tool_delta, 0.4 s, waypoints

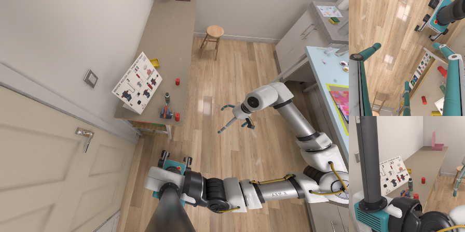R 328 686 227, 0 100 0, -96 0 27, 165, tips 0 -89 200, 77 44 200, -77 44 200. Base. Camera 944, -1 93 36, 100 1 0

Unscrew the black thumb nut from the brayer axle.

R523587527500500507466t500518500i485491500m515491500 B500500500
